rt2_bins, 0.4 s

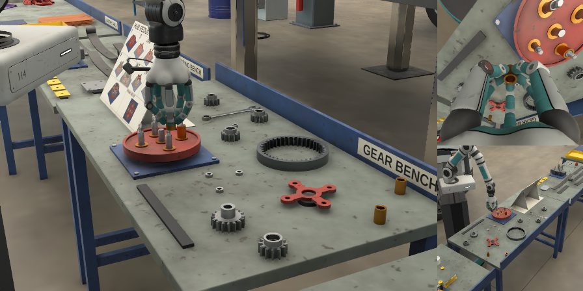R 324 326 148, 0 -1 -100, 84 54 0, 18, tips 0 -17 146, 17 -5 145, 11 14 145, -10 14 146, -16 -5 145. Base. Camera 652 -925 584, -16 92 -37, 99 16 -2

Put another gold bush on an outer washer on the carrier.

0 112 175 125 128 128 128 250 128 128 128 128 128 128 128 128 128 128 128 128 128 128 128 128 128 128
